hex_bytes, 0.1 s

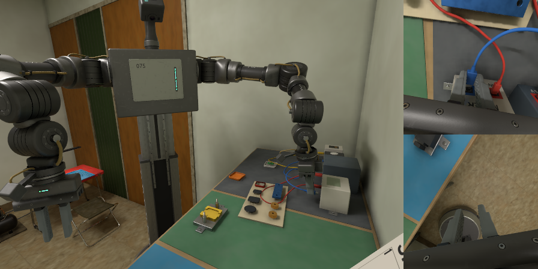R -327 297 378, 2 100 -8, -95 0 -31, 27. L 377 379 660, 19 98 -1, 52 -9 85, 16. Base. Camera 1284, -1 23 97, 100 4 0

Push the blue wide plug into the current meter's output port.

800800800800800800C1D800800800800800800FFF800800800
